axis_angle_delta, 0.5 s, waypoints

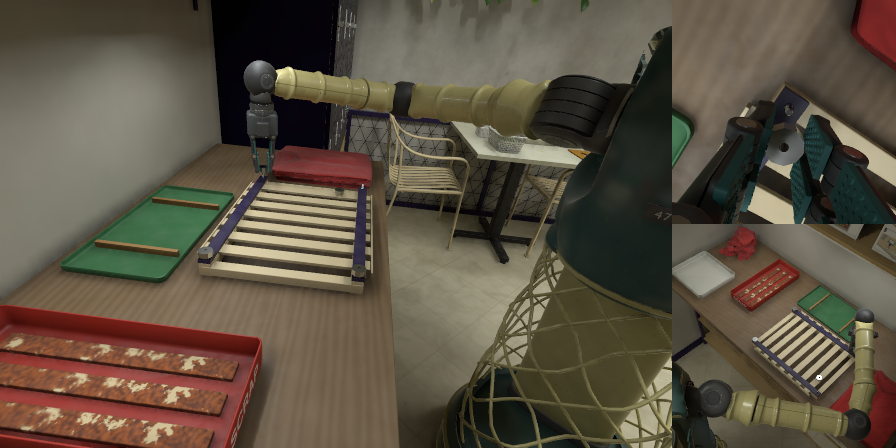R 433 -879 89, -1 0 -100, -86 51 1, 23. Base. Camera 971 -38 457, -62 -61 -49, -73 68 8

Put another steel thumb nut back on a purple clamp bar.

position: -0.8 -1.4 -1.2; rotation: 0.99 -0.07 0.13 0.2; gripper: 1.7
base: 0.0 0.0 0.0
